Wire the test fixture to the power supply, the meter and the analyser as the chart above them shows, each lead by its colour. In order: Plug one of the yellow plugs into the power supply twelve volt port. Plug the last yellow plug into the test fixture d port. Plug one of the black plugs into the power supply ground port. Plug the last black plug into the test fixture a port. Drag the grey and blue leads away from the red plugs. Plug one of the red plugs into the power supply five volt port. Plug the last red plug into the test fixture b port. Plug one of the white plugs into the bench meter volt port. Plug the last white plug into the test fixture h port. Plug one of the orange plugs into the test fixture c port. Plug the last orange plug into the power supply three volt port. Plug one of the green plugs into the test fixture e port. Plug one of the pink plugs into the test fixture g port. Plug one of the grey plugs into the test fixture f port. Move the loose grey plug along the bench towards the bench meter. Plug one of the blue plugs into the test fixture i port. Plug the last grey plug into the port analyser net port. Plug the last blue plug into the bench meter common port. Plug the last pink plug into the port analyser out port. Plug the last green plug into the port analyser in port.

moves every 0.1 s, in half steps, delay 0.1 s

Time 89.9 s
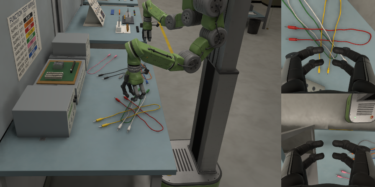C530 R517674757500600500511500401020t518482631i518518630m482518630r482482630e560619694 L496674541500600500563499422021t518518631i518482630m482482630r482518630e567635572

B549521487
B541518488
B534516490
B526512492
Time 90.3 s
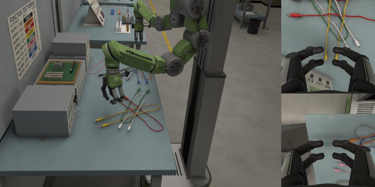C530 R502674748501600500507500400020t518482631i518518630m482518630r482482630e541619682 L472675534501600500560499420021t518518631i518482630m482482630r482518630e542635560

B518508495
hold
hold
hold
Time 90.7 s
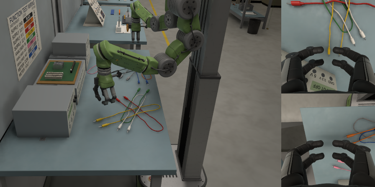C530 R499674747500600500506500400020t518482631i518518630m482518630r482482630e537619680 L467675532501600500559499419021t518518631i518482630m482482630r482518630e537635558

hold
hold
hold
hold
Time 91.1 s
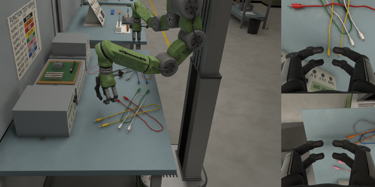C530 R500674747500600500506500400020t518482631i518518630m482518630r482482630e537619680 L468674533500600499559499419021t518518631i518482630m482482630r482518630e537635558

hold
hold
hold
hold
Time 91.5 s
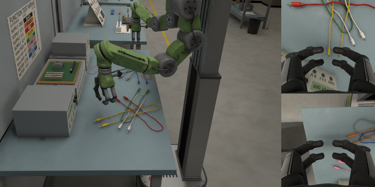C530 R499674747500600500506500400020t518482631i518518630m482518630r482482630e537619680 L468674533500600499559499419021t518518631i518482630m482482630r482518630e537635558

L504516498
L503536495
L506556494500498500500
L508566493500496500500
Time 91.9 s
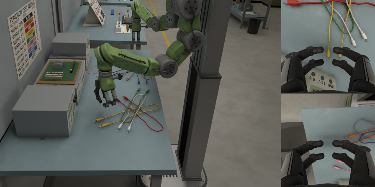C530 R499674747500600500506500400020t518482631i518518630m482518630r482482630e537619680 L468681532501600499559499419021t518518631i518482630m482482630r482518630e538638559

L510560494
L507544495
L505524499
L503508499
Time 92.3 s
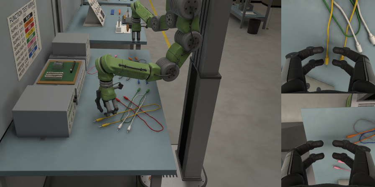C530 R499674747500600500506500400020t518482631i518518630m482518630r482482630e537619680 L470691531501600500560499420021t518518631i518482630m482482630r482518630e540642559

hold
hold
L497516501
L493532500500502500500
L496540500500504500500
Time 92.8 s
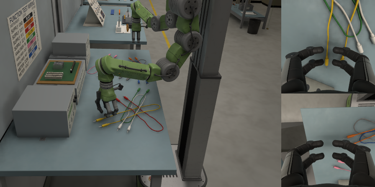C530 R499674747500600500506500400020t518482631i518518630m482518630r482482630e537619680 L469693531501600500560499420021t518518631i518482630m482482630r482518630e539643559

L498536499
L501522498
hold
Lm500500501
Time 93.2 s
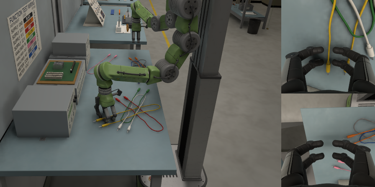C530 R499674747500600500506500400020t518482631i518518630m482518630r482482630e537619680 L468699531501600499559499419020t518518630i518482630m482482630r482518630e539643559

Li500500501r500500501
Lt500498501i500502501m500502501r500498501
Lt500495501i500504501m500504501r500496501
Li500505500m500505500r500495500
Lt500496500i500505500m500505500r500495500
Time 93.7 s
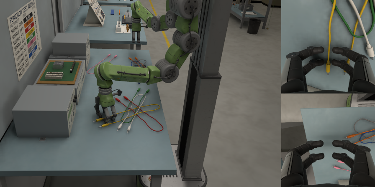C530 R499674747500600500506500400020t518482631i518518630m482518630r482482630e537619680 L468699531500600499559499419015t518515631i518484630m482484630r482516631e539643559

Lt500497500i500505500m500505500r500495500
Li500504500m500504500r500495500
Lt500497500i500504500m500504500r500495500
L504504500t500497500i500504500m500502500r500500501
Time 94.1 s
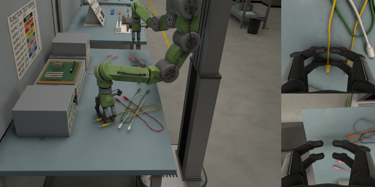C530 R499674747500600500506500400020t518482631i518518630m482518630r482482630e537619680 L468699531500600499559499419005t518511630i518490630m482489630r482510630e539644559

Lt500496500i500504500m500499500r500501500
Lt500496500i500504500
Lt500496500i500505500
Lt500496500
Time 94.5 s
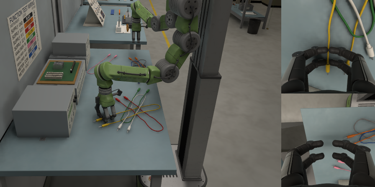C530 R499674747500600500506500400020t518482631i518518630m482518630r482482630e537619680 L468699531500600499559499419000t518508631i518492630m482489630r482511630e539643559

Lt500497497i500506496m500507497r500493497
Lt500488491i500519487m500519488r500481488
Lt500481484i500528476m500528478r500472478
Lt500480483i500529474m500528476r500472476
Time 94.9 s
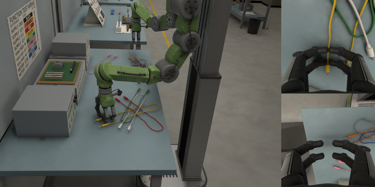C530 R499674747500600500506500400020t518482631i518518630m482518630r482482630e537619680 L468699531501600499559499419000t518507630i518494630m482492629r482508629e539644559

Lt500481484m500527478r500473478
L503500499t500482485i500527476m500527478
L503498499i500528476
L503496499t500483486i500527478m500526480r500474480
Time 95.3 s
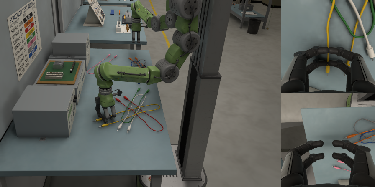C530 R499674747500600500506500400020t518482631i518518630m482518630r482482630e537619680 L468699531501600499559499419000t519505629i518495629m482492628r482507628e539644559

L503494499t500486489i500523483m500522485r500479485
L503494499t500489493i500518488m500517490r500483490
L503494499t500491494i500515491m500513493r500487493
L503486499t500490493i500516489m500514492r500486492
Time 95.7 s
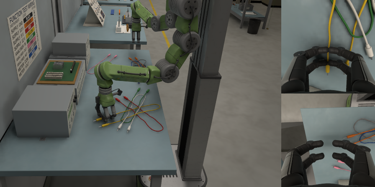C530 R499674747500600500506500400020t518482631i518518630m482518630r482482630e537619680 L468698531501600499559499419000t519507631i518494631m482492629r482508629e539643559

L503474499t500489493
L501466498
L500468500
L500478500
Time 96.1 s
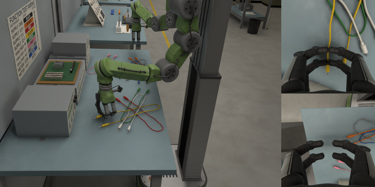C530 R499674747500600500506500400020t518482631i518518630m482518630r482482630e537619680 L468692531500600499559499419000t519507631i518494631m482492630r482508630e539642559

hold
hold
hold
L499484502500508500500
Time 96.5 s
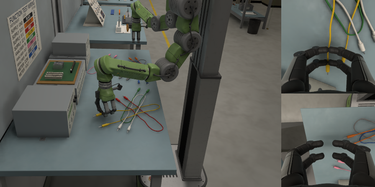C530 R499674747500600500506500400020t518482631i518518630m482518630r482482630e537619680 L468691531501600499559499419000t519507631i518494631m482492630r482508630e538642559

L495468509500520500500
L484470521500542500500
L470484531500562500500
L456496532502568501500t500488492i500518487m500516490r500484490
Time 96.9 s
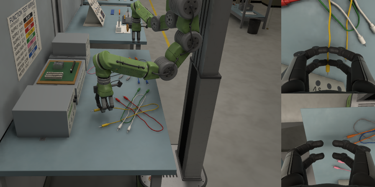C530 R499674747500600500506500400020t518482631i518518630m482518630r482482630e537619680 L464686535501600499534499406000t519507631i518494631m482492630r482508630e536640559

L446504527502560501500t500486490i500521484m500519487r500481487
L445512515502538501500t500484488i500523481m500522484r500478484
L454514504499516502500t500482486i500526478m500524481r500476481
L475510499t500480484i500528475m500527479r500474479
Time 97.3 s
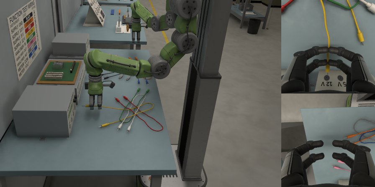C530 R499674747500600500507500400020t518482631i518518630m482518630r482482630e537619680 L453688539501600499505499400000t519506631i518494631m482492629r482507629e527638558

L494502499t500479482i500530472m500529476r500472476
L503498499502500501500t500482485i500527477m500525481r500475481
Lt500485489i500523483m500521486r500479486
Lt500489492i500518488m500516491r500484491
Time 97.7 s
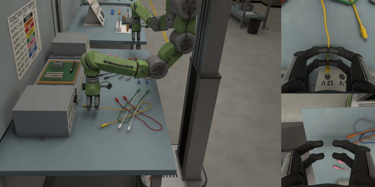C530 R499674747500600500506500400020t518482631i518518630m482518630r482482630e537619680 L452689539500600500505500400000t519506631i518494631m482492630r482507630e526638558

Li500517488m500515491r500485491
Lt500489492i500517488
hold
hold
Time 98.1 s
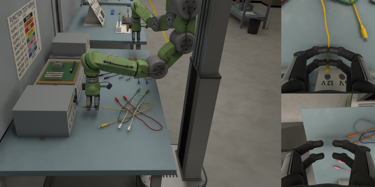C530 R499674747500600500506500400020t518482631i518518630m482518630r482482630e537619680 L452689539500600500505500400000t519506631i518493631m482492630r482508630e526638558

L499500497499500497500
L493500496500502496500
L485504498
L480506498
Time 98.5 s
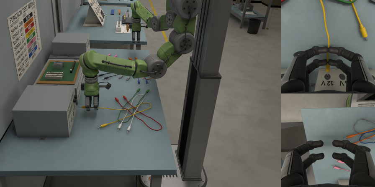C530 R499674747500600500506500400020t518482631i518518630m482518630r482482630e537619680 L451689539502600500504500400000t519506631i518493631m482492630r482508630e523637557

L480508498
L480506498
L485502498
L489498499
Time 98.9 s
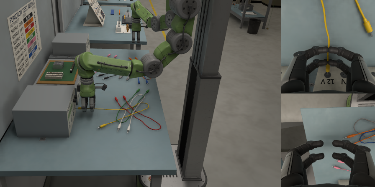C530 R499674747500600500506500400020t518482631i518518630m482518630r482482630e537619680 L446691539502600500504500400000t519506631i518494631m482492630r482508630e520636556

hold
Lt500487490i500520485m500518487r500482487
Lt500485488i500523482m500521484r500479484
L498498499t500483486i500525479m500524481r500476481
L497496498t500480483i500529474m500527477r500473477
L489496499498500499500t500478481i500531471m500529474r500471474
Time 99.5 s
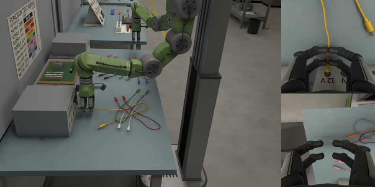C530 R499674747500600500506500400020t518482631i518518630m482518630r482482630e537619680 L446691539502600500505500400000t519506631i518494631m482492630r482507630e519636556

L482494499499500497500
L476494498
L479494497501500498500
L479492497
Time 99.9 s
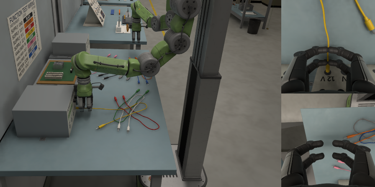C530 R500674747500600500507500400020t518482631i518518630m482518630r482482630e537619680 L444691538505600500505500400000t519506631i518493631m482492630r482507630e515634556

hold
L494494499
L498494499
hold
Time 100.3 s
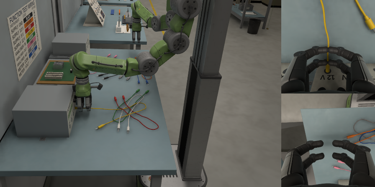C530 R500674747500600500507500400020t518482631i518518630m482518630r482482630e537619680 L443691538505600500505500400000t519506631i518493631m482492630r482507630e514634556

L498494499
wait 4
L501496498t500479482m500529475r500471475
L505492499500500500500t500485487i500524479m500523482r500477482
L514478499t500499495i500507492m500507494r500494494
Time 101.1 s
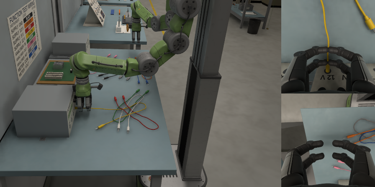C530 R499674747500600500506500400020t518482631i518518630m482518630r482482630e537619680 L443690538505600500505500400000t519506631i518493631m482492630r482507630e515634556

L531462499499498502500t500510500i500491499m500492500r500508500
L568456498499492506500t500512500i500488500m500490500r500511500
L604462488499480511500i500487502m500489501r500512501
L601486464500450507500i500493501m500494501r500507501
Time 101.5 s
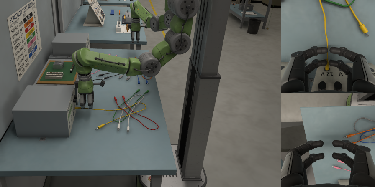C530 R499674747500600500507500400020t518482631i518518630m482518630r482482630e537619680 L451684538502600499509499400014t519516630i518486630m482486630r482514630e527637557

L580504437501424503500t500501500r500502500
L558518423501410498500
L546524423499414497500
L532534444499438497500
